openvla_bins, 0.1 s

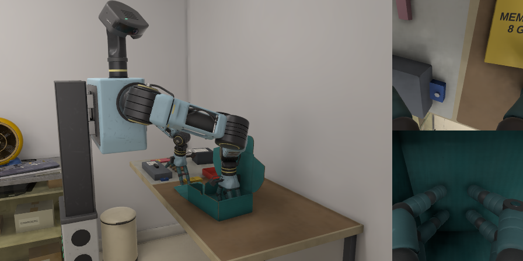R 131 303 1301, 1 99 17, -50 -14 85, 25, tips 19 -21 130, 19 20 130, -19 19 130, -19 -20 130. L -97 237 1657, -13 91 40, 49 41 -77, 112, tips 19 94 113, 19 -94 113, -19 -93 114, -19 91 116. Base. Camera 541, -1 -98 -17

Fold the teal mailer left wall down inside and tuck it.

128 128 128 128 128 128 63 128 128 128 128 128 128 128 128 128 128 128 128 129 128 127 127 128 128 255 128 128 128 128 128 128 128 128 128 128 128 128 128 128 128
